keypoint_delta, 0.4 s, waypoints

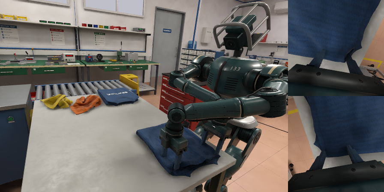R 332 444 614, -15 98 -9, -51 0 86, 66. L 133 443 516, 1 100 0, 50 0 -87, 66. Base. Camera 1274, 2 33 94, 100 -6 0

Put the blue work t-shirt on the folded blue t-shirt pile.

R498508499 L500509500 B500500500
